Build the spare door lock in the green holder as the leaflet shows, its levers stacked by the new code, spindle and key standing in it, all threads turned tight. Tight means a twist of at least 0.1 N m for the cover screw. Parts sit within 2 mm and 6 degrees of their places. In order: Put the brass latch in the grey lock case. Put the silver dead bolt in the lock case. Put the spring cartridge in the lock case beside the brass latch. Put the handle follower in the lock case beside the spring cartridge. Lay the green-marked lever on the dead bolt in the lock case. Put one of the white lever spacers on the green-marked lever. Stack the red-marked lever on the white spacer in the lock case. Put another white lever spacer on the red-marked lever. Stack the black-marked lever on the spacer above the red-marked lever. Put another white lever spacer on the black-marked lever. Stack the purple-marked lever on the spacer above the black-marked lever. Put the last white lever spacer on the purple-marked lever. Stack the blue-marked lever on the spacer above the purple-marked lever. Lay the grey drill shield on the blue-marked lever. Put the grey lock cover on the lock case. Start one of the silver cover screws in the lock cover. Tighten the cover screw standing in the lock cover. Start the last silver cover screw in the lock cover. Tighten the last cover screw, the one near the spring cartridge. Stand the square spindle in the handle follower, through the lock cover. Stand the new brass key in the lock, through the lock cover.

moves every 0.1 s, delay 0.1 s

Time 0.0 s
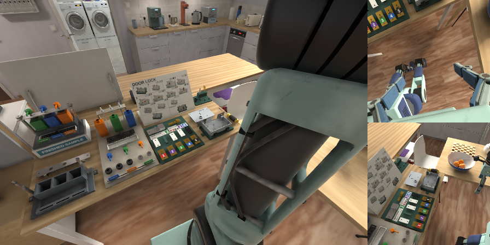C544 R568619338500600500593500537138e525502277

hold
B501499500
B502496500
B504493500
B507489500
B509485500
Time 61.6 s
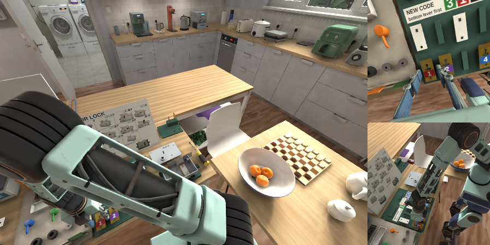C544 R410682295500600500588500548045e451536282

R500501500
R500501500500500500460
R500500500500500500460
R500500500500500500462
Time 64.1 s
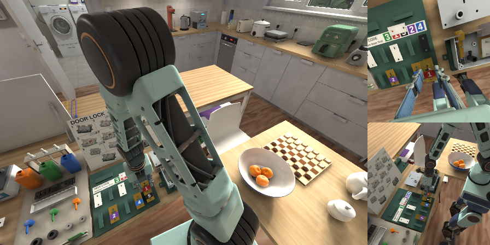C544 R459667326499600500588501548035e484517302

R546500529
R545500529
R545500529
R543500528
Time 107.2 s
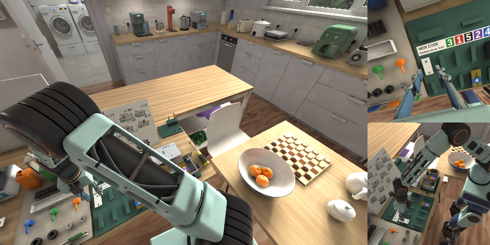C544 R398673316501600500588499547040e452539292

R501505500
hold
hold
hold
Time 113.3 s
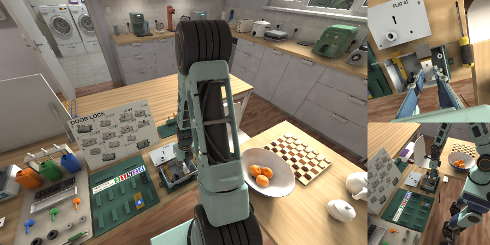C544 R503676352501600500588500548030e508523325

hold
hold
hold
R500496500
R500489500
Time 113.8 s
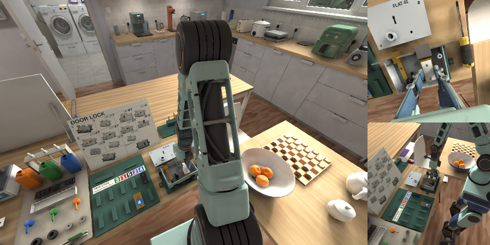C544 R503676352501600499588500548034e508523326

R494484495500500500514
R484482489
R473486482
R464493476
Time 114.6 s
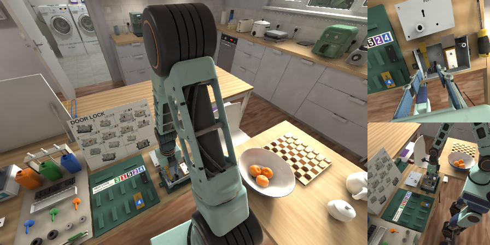C544 R483668339501600500588499548048e496516312

R459500471
R459500471
R460500473
R463500475
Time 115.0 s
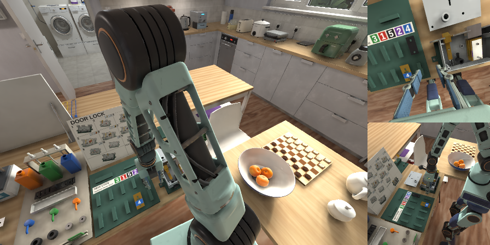C544 R465668327501600500588499548048e485516303

R467503478500500501500
R473508482
R482512487
R488515493
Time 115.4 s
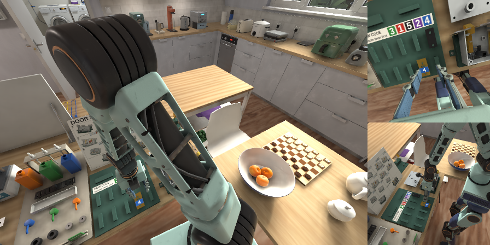C544 R450669318501600500588499548048e476519297

R495515497
R499511499
R500506500
hold
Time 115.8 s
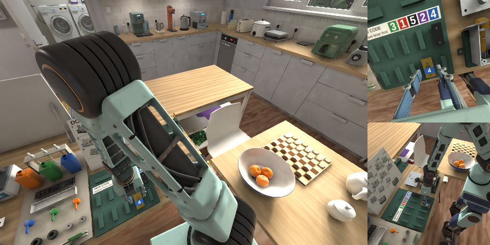C544 R447675315500600500588500548048e470523298

hold
hold
R500505500500500500496
R500511499
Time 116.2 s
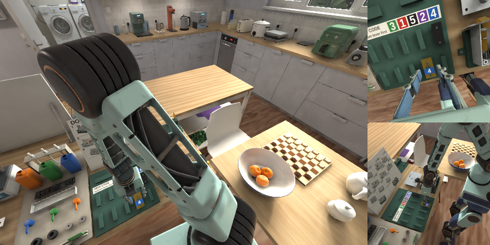C544 R447676315500600500588500548048e470523298

R500514499
R500514499
R500510500
R500506500
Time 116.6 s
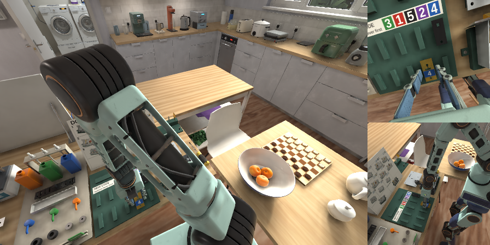C544 R447682315500600500588500548044e467527301

R500503500
hold
hold
R500500500500500500460
R500500500500500500460
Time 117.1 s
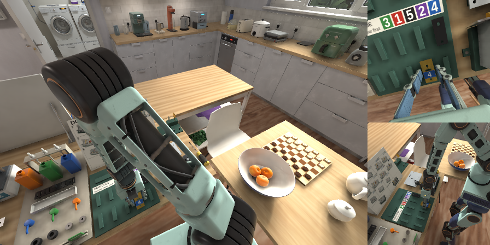C544 R447683315500600500588500548044e465529302

R500500500500500500460
R501500500500500500463
hold
R500500500
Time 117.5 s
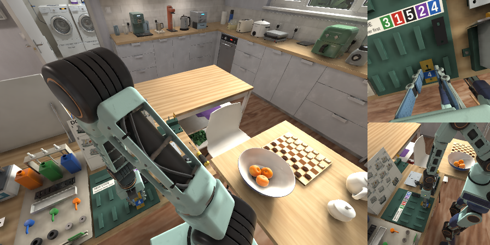C544 R447683315500600500588500548035e466529302

hold
hold
R500492500
R500483500
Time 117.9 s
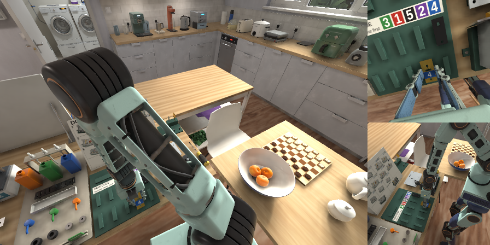C544 R447683315500600500588500548035e466529302

R503472501
R507466505
R518471513
R530481521
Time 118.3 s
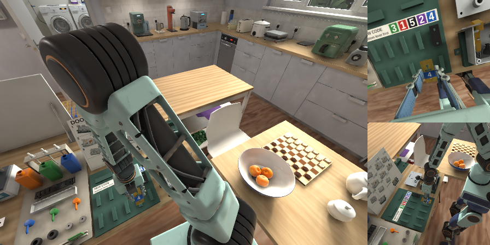C544 R449670317500600500588500548035e474520297

R538490527
R542497530
R543500530
R542500530
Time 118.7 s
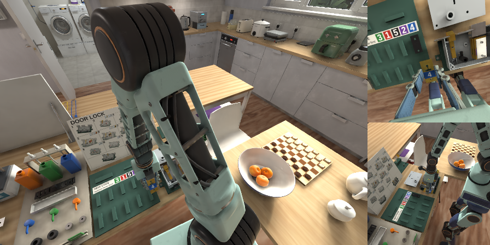C544 R466667328500600499588501548035e486516303

R542500529
R542500529
R541500528
R539500527
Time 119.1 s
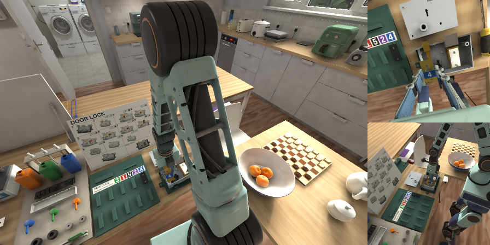C544 R485667341500600499588501548035e498516311

R535500525
R530501522
R522505516
R515508510501500500500
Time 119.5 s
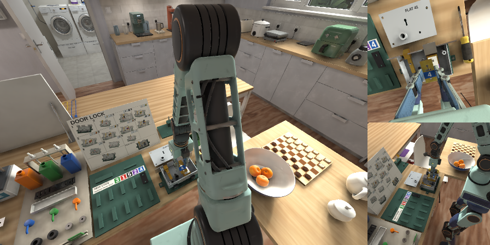C544 R499667351500600499588500548035e508517317

R508509505
R503507502
R500504501
hold
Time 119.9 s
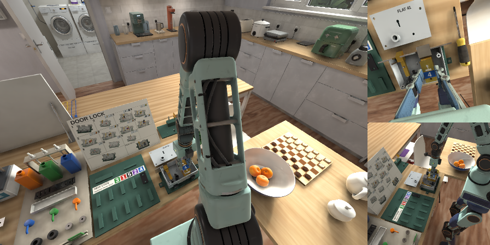C544 R502671353500600500588500548035e510519321

hold
hold
R500501500
R500503500500500499500
R500507500
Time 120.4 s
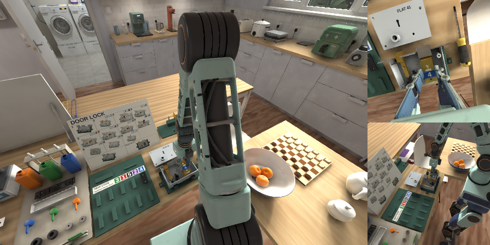C544 R502671353500600500588500548035e510520322

R500510500
R500509500
R500506500
hold
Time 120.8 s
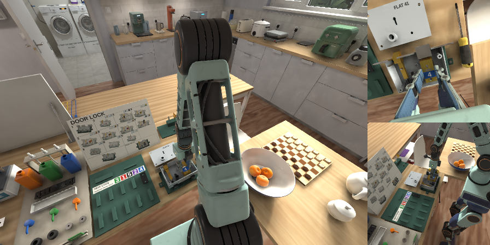C544 R502675353501600500588499548035e508522324

R500501500
hold
hold
R500501500499500500510
R500500500500500500505
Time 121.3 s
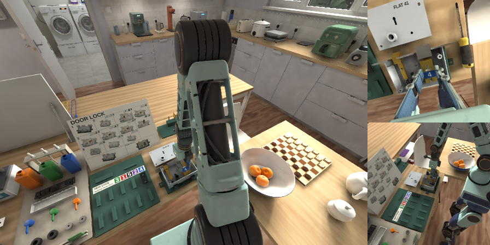C544 R502675353501600500588499548036e508523325

R500500500500500500500
hold
R500496500
R500489500
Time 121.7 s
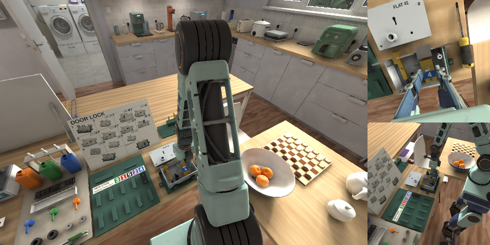C544 R502675353501600500588500548040e508523325

R493484498
R481483497
R468487494
R458494493
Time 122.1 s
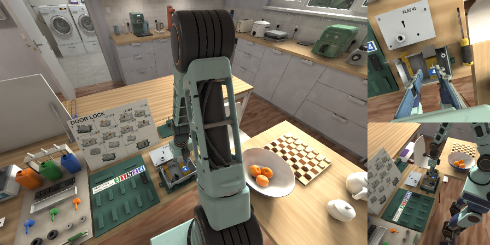C544 R497669352501600500588500548040e507519320

R453499492
R452501491
R452500491
R452500491
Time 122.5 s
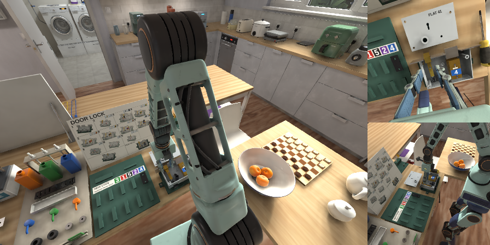C544 R476668348501600500588499548040e495519315

R454500492
R456500492
R462503493500500501500
R468507494
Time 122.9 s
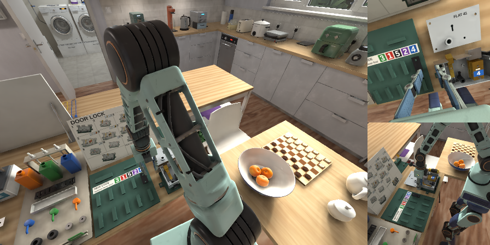C544 R457668345501600500588499548040e484522311

R478512496
R487516498
R494515499
R498510500
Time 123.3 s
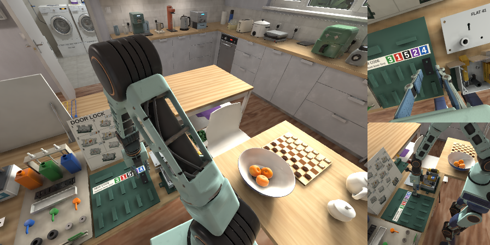C544 R448674343501600500588500548040e476526312

R500505500
hold
hold
R501506500500500500497
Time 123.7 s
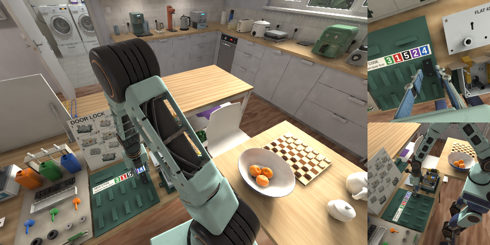C544 R448675344500600500588500548040e475528313

R501512499
R501515499
R500514500
R500510500
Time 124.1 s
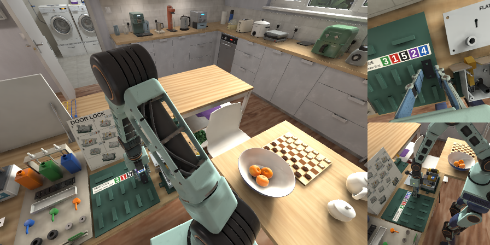C544 R448680343500600500588500548037e473531315

R500506500
hold
R500501500
R500500500500500500463
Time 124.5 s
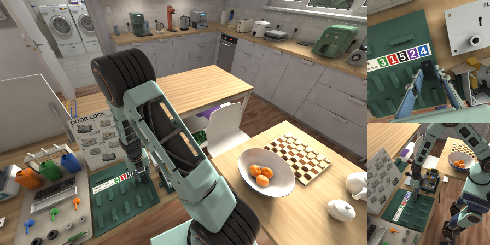C544 R448683343500600500588500548037e472533317

hold
R500500500
hold
hold
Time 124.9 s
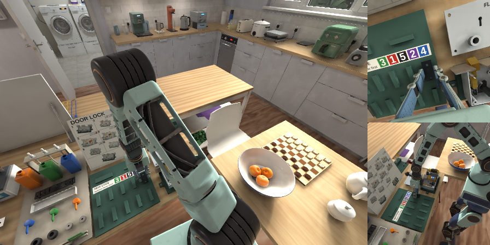C544 R448683343500600500588500548029e472533317

hold
hold
hold
R500492500
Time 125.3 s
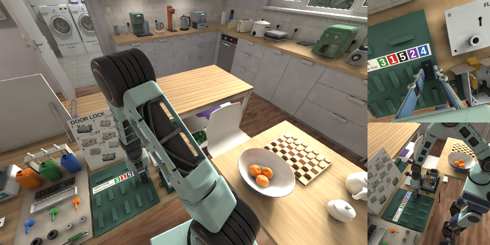C544 R448683343500600500588500548029e472533317

R501483500
R503473501
R508467502
R522470504
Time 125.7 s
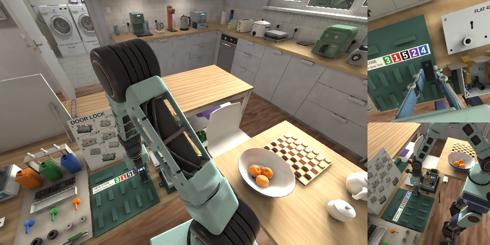C544 R449674344500600500588500548029e475529314

R537479506
R546490509
R549497509
R551500509
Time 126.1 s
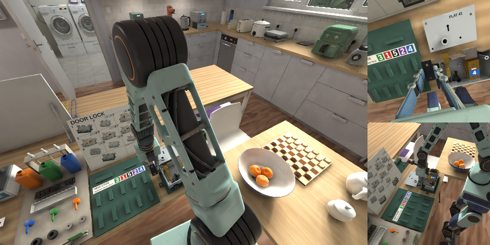C544 R465667346500600500588500548029e487520312

R550500509
R549500508
R546500508
R542500507
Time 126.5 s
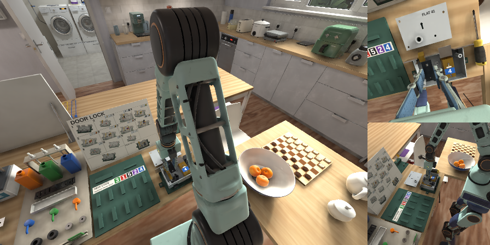C544 R487667350500600500588500548029e500518316

R535501506500500500500
R527504505
R519508504
R510509502
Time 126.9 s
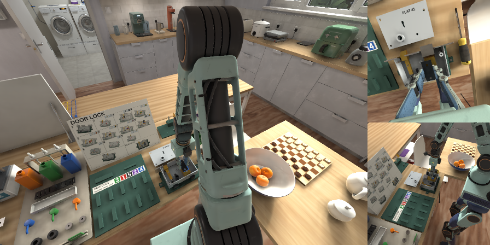C544 R501668352499600500588501548029e509517319

R503507501
R500504500
hold
hold
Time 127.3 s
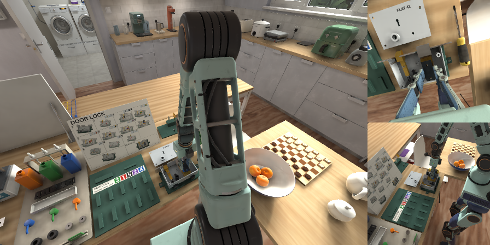C544 R503671352500600500588500548029e510519321

hold
R500501500500500499500
R499503500
R499506500
R500508500
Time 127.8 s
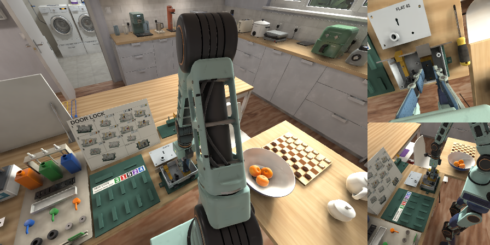C544 R503672352501600500588499548029e509520322

R500506500
R500504500
hold
R500501500
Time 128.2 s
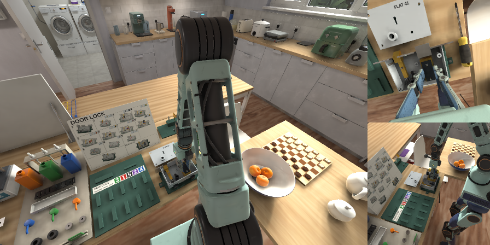C544 R503674352501600500588499548029e508522324

hold
hold
R500500500500500500510
R500500500500500500505
hold
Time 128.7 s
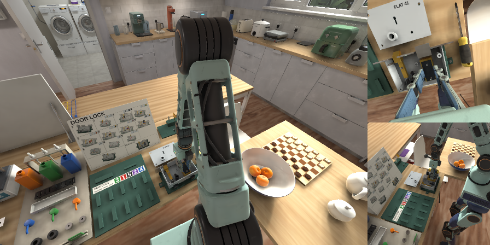C544 R503674352501600500588499548035e508522324

hold
R499496500500499500500
R499488501500497500500
R494484507500489500540
